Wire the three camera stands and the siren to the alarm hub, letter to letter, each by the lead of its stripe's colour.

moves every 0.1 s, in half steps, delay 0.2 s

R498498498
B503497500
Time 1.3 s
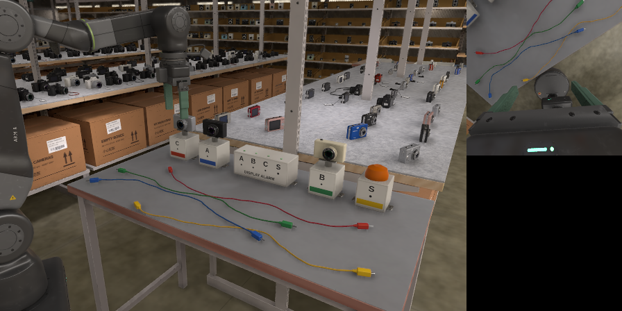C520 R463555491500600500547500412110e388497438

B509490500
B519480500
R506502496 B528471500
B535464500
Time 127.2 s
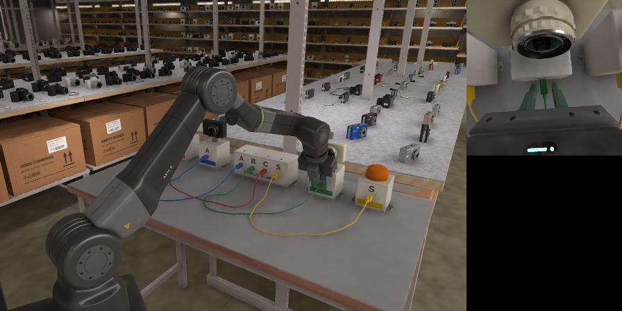C520 R574625523523591536583500445030e488533458

R491480488
R483462475
R476448461
R468438449
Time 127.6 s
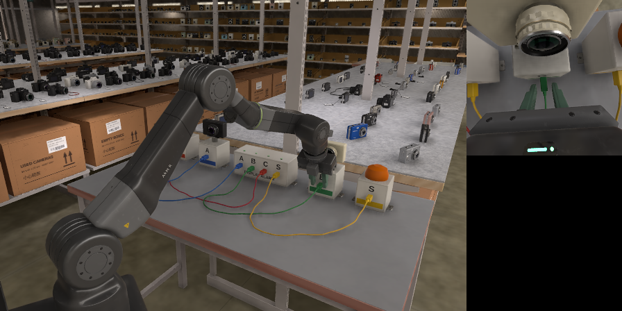C520 R573622521523591536583500445030e487531457

R461438440
R457440436
R457444434
R461450440
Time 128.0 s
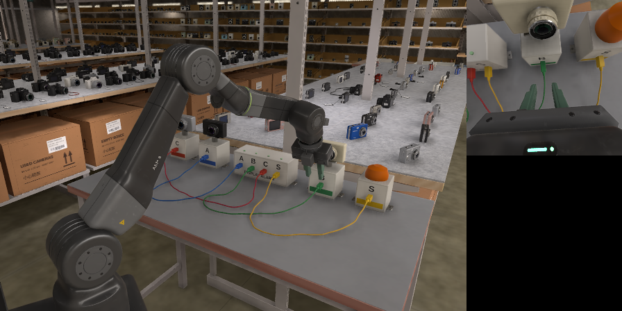C520 R565609509523590536583500445030e479519448

R466458448
R476470463
R485482477
R492492490
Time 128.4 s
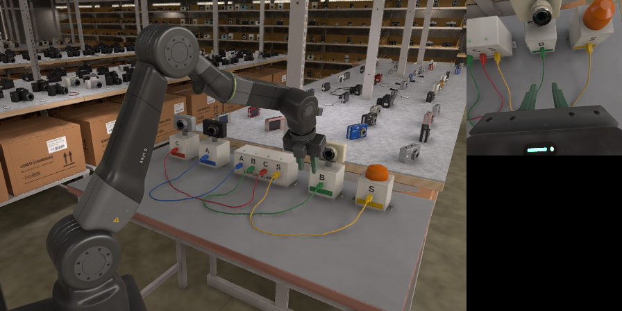C520 R557599497523590536583500445030e469509437

hold
hold
hold
hold
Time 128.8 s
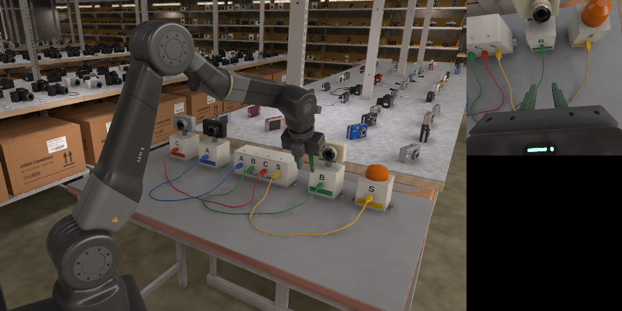C520 R556598496523591536583501445030e467508435

hold
R498498500
hold
hold
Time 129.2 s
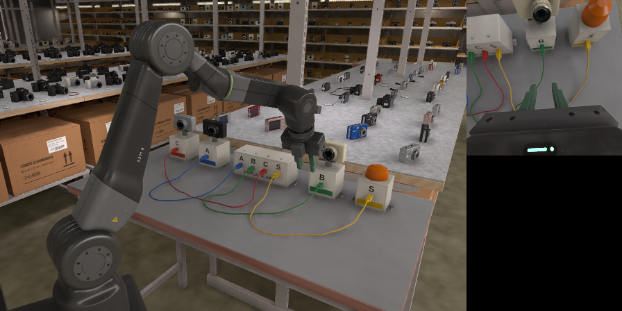C520 R556598496523591536583501445030e467508435

hold
hold
hold
hold
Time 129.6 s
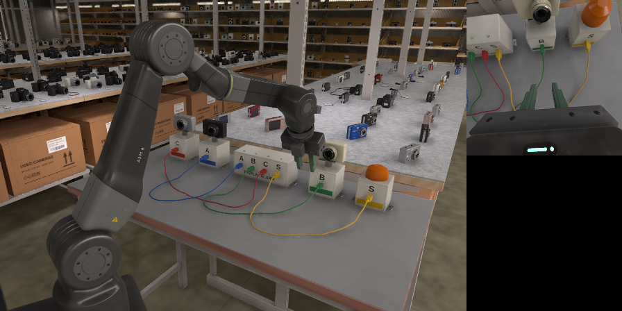C520 R556598496523591536583500445030e467508435

done
